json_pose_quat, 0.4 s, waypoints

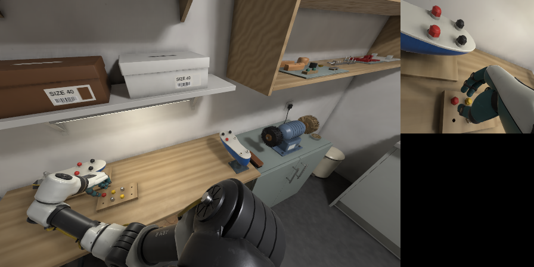R 578 -242 947, 0 -1 -100, 32 -95 1, 22, tips 15 28 125, 24 65 125, 7 65 125, -10 40 66, -22 39 59. Base. Camera 28 -83 1535, 31 -74 -59, -92 -39 1
{"arm": {"position": [0.578, -0.242, 0.947], "rotation": [0.007, 0.987, 0.161, -0.002], "gripper": 0.022, "thumb": [0.015, 0.028, 0.125], "index": [0.024, 0.065, 0.125], "middle": [0.007, 0.065, 0.125], "ring": [-0.010, 0.040, 0.066], "little": [-0.022, 0.039, 0.059]}, "base": [0.000, 0.000, 0.000]}

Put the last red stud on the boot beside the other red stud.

{"arm": {"position": [0.584, -0.240, 0.914], "thumb": [0.015, 0.029, 0.125], "index": [0.024, 0.066, 0.125], "little": [-0.021, 0.040, 0.059]}}
